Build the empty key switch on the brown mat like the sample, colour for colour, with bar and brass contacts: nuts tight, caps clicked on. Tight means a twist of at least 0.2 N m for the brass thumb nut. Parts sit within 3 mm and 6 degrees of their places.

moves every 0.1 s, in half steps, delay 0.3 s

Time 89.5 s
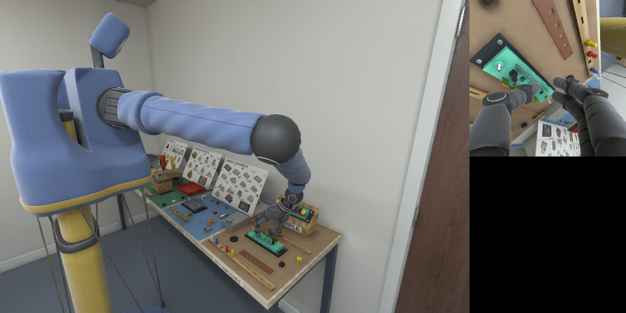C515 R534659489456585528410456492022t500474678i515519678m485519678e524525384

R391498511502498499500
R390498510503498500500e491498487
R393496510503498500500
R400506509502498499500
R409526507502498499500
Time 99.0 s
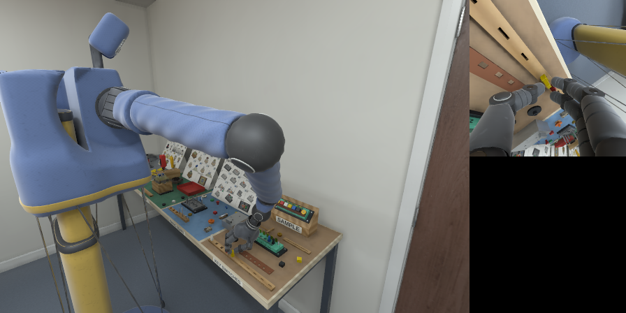C515 R501669471458586529409459488007t500485677i515514678m485514678e511523366

Rt500503499i500498499m500499499
Rt500507496i500493496m500496497
Rt500512494i500489495m500493496
R497488500t500513494i500488495m500492497
R497472500i500488495m500494498
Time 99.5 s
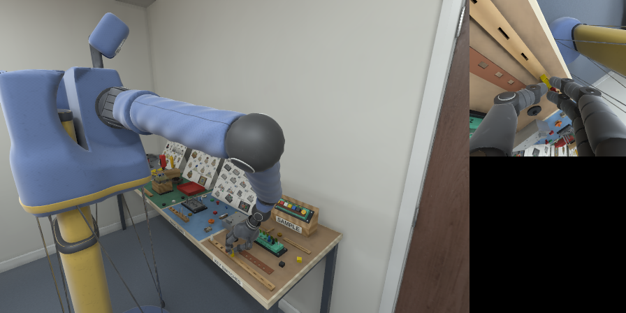C515 R501669471458586529409459488000t500489677i515512678m485508677e511523366

R504452505498500494500i500487495
R513434512495500488500m500495498
R528436526495500485500
R551454544496500483500i500486494
R567476553494498481500
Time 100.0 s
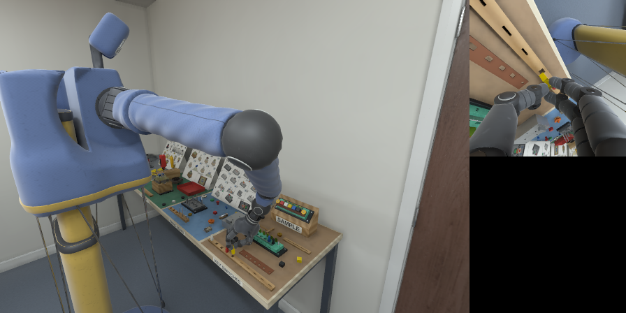C515 R502661471460587528408462489000t500491676i515512678m485504675e509521364

R574492555493498480500e542508549
R576496558493500480500e544506554
R574496558494500481500
R570500554494500481500
R564504550494500481500
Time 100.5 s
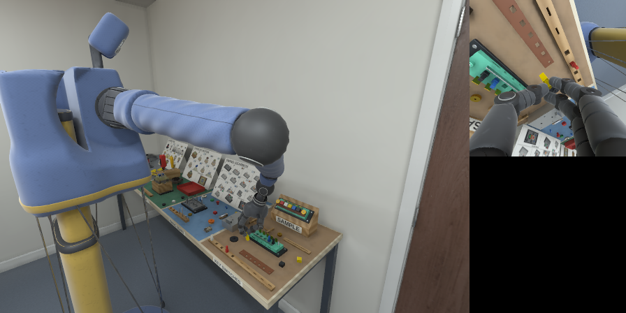C515 R520653484476594523403478490000t500491676i515511678m485503675e514521370

R549514539496500483500
R528526523497502487500
R511524509
R501510502499500496500
hold
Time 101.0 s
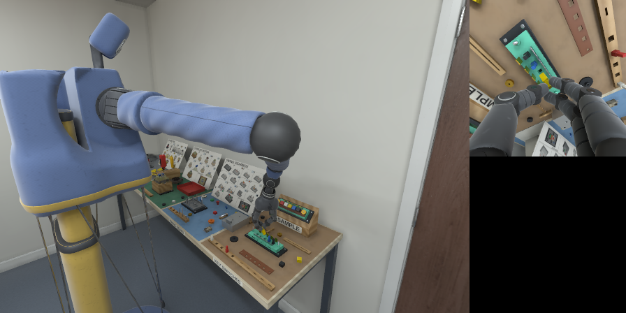C515 R538656497491598519401493491000t500491676i515511678m485503675e525524384

hold
R496504501500498500500
R497512500
R497514500
R496510501
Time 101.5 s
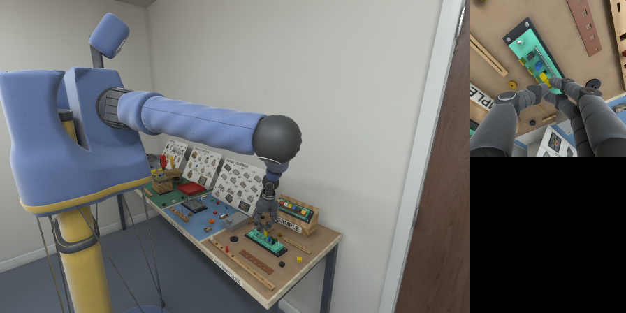C515 R539659498493598518401495491000t500491676i515511678m485503675e526526387

R493504501
R493502501
R490502501
R490500501503500503500
R500498500506502516500
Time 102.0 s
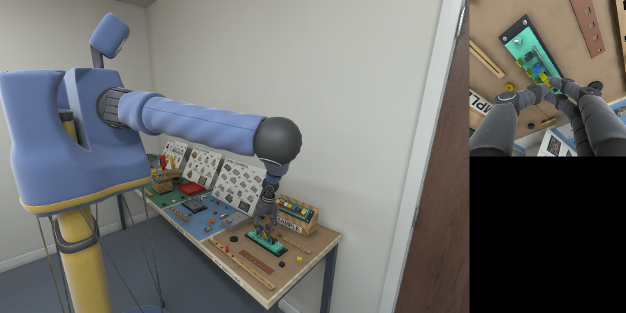C515 R538662498493598518401495490000t500491676i515511678m485503675e526527388

R513498497506504529500e505498509
R517500496507506536500e510502518
R517502496508506538500e512510524
R517504496508502538500e516516531
R515502495507500533500
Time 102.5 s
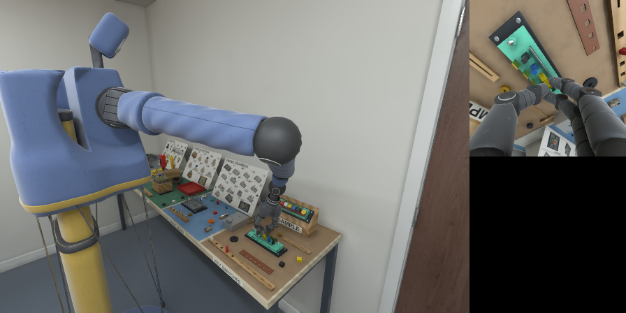C515 R540663498476594523403477492000t500491676i515511678m485503675e527527389

R507500499504502520500
hold
R496498498500500500500
hold
hold
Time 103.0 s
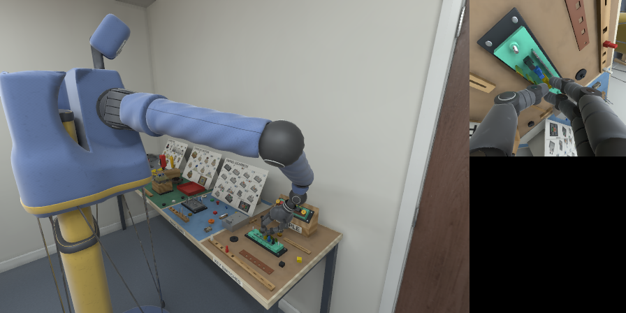C515 R543664497454584528411455492000t500491676i515511678m485503675e530530395

hold
hold
Rt500505498i500492497m500498499
Rt500501500i500499500m500499500
Rt500499500i500501500m500502500
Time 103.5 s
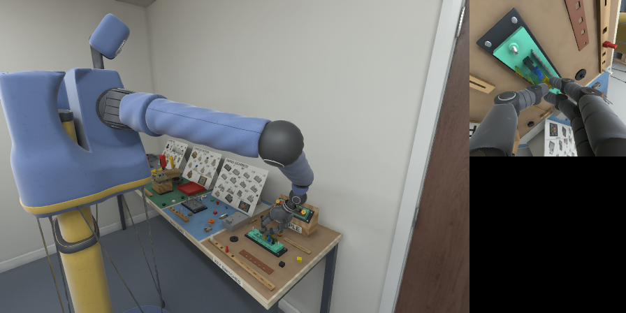C515 R543664497455584528411455492000t500491676i515511678m485503675e530530395

Rt500498500i500503500m500503500
Rt500496500i500503500m500504500
Rt500491500i500508499m500510501
Rt500488500i500508499m500511502
Rt500487501i500504500m500510502
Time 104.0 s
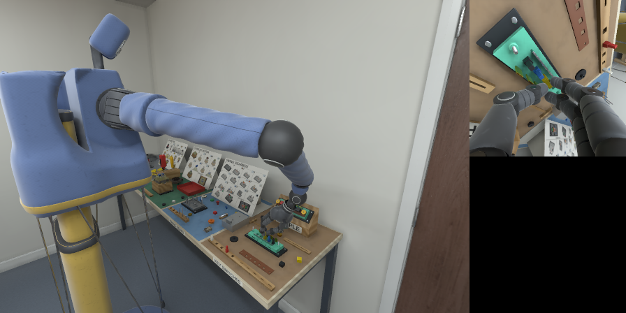C515 R543664497455585528411455492000t500489676i515514679m485505675e530530395

Rt500487502
Rt500487503i500499500m500504501
R494490502t500487504
R487472503t500487505i500499500
R463466506
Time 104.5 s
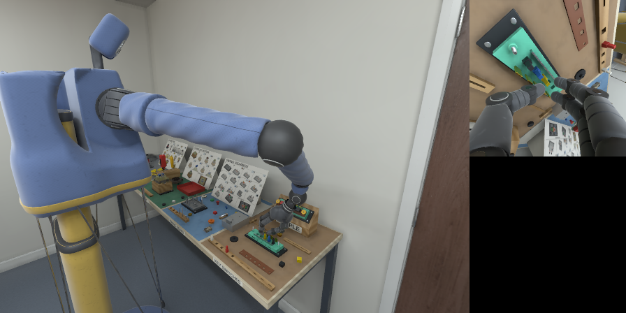C515 R542664497455585528411455492013t500483673i515521678m485517677e530530395

R426476506502498499500t500498501
R402488505t500506499
R395494506502498499500t500508499
R396496508
R396496508502500499500e487498479
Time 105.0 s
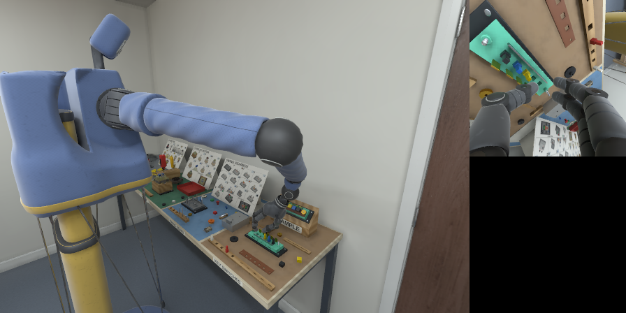C515 R531659498455585528411456491025t500471678i515520678m485519678e527528390

R393498507e490500485
R395496506502498499500e490502485
R393498505502498499500e491504487
R395498506
R402508505502500499500
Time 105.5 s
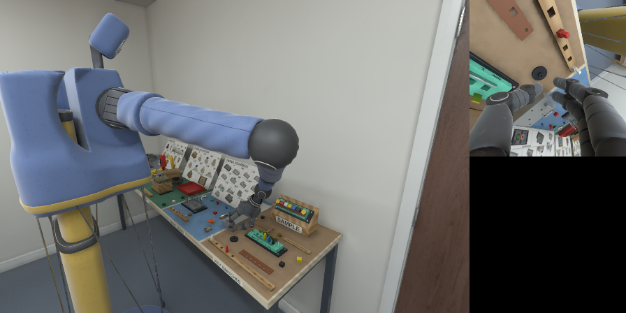C515 R503658499457586528410458490018t500479677i515520678m485519678e523528383

R413526506502498499500
R439540505
R470544502
R492534499
R499514498502500499500
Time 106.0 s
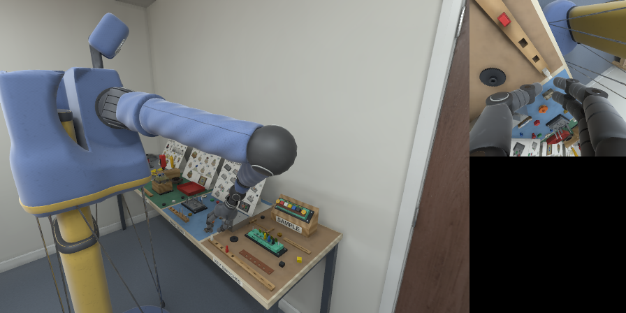C515 R477663501458586528409459489018t500479677i515520678m485519678e523532383

hold
hold
hold
R497498500t500506500i500495500m500496501
hold
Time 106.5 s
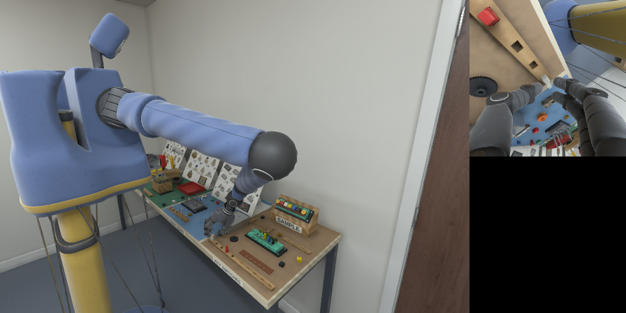C515 R475669501458586529409459488018t500479677i515520678m485519678e524535386

Rt500506500i500495500m500495500
Rt500506500i500495500m500494500
Rt500506500i500495500m500494500
Rt500506500i500495500m500494500
R497488500t500502499i500499499m500498499
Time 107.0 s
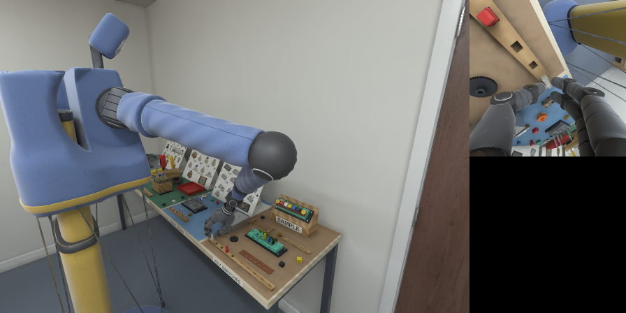C515 R475669501458586529409459488007t500485677i515515678m485515679e524535386

R497472500t500506497i500495498m500496498
R504450502499500496500t500511494i500490495m500493496
R517430501497500490500t500514493i500488495m500491496
R542434503495500485500t500512494i500487495e495466485
R569458504495500485500i500487495e500470494
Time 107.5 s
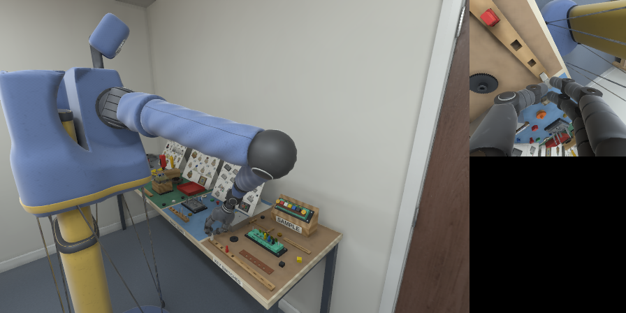C515 R475665501458586529409460488000t500490676i515512678m485508677e523534384

R588478504495500485500m500495498
R596492505494500484500
R596496505494500484500
R597496506494500484500
R595498503493500482500
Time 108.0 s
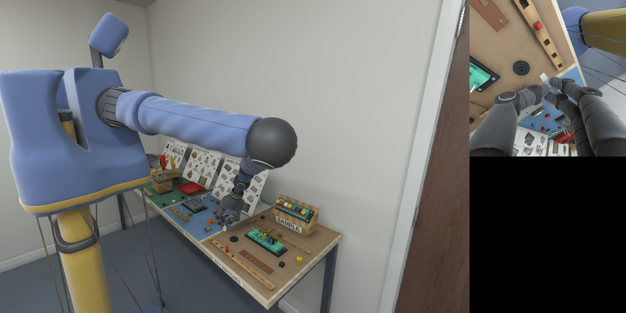C515 R493653501470592526405472490000t500492675i515512678m485504675e522527382

R595498503494500481500
R593498504496500483500e510494515
R588504504496500483500e513494521
R571514503495500485500
R540526500497500490500
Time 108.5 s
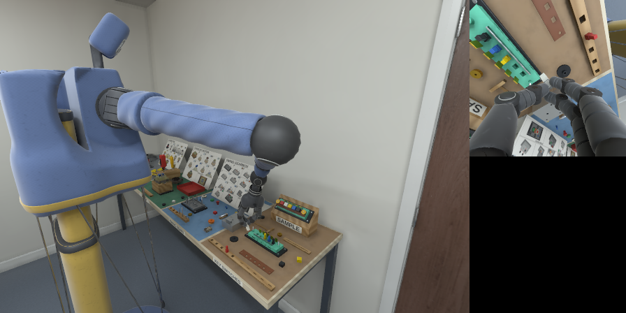C515 R521653502484596521401486491000t500492675i515512678m485504675e525526385

R516524500498500491500
R503510500
hold
hold
Rt500511495i500486494
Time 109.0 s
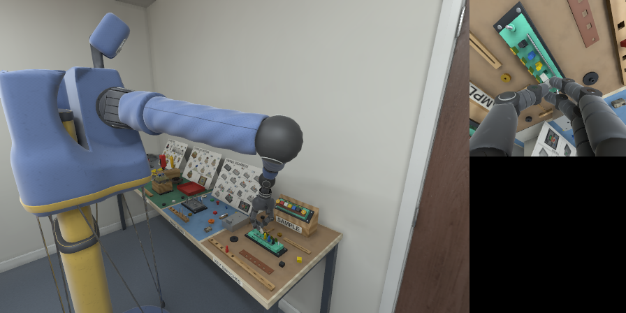C515 R535659503493598518401495491000t500492675i515512678m485504675e528526390

R497502500
R496510498503500500500
R496512498
R494510500
R493508501
